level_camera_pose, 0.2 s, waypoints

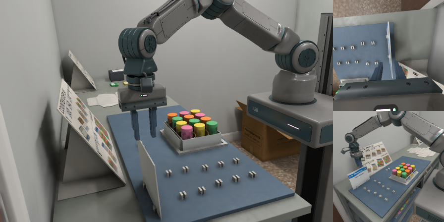R -68 275 639, 0 100 -1, -95 0 -32, 32. Camera 467, -2 32 95, 100 5 0
R483569410500600499405500468032

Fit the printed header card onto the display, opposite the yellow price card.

R483572409500600499405500469032
